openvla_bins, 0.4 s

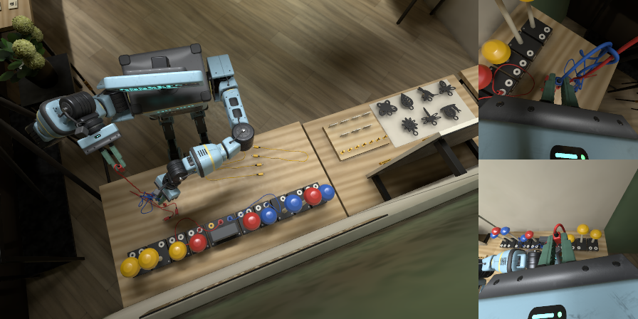R -377 19 827, 45 85 28, -83 51 -23, 13. L -352 180 1165, -51 65 57, -65 -72 24, 13. Base. Camera 2208, 5 -35 -94

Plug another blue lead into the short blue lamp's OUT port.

128 128 128 128 128 128 0 128 128 128 128 128 128 0 128 128 128
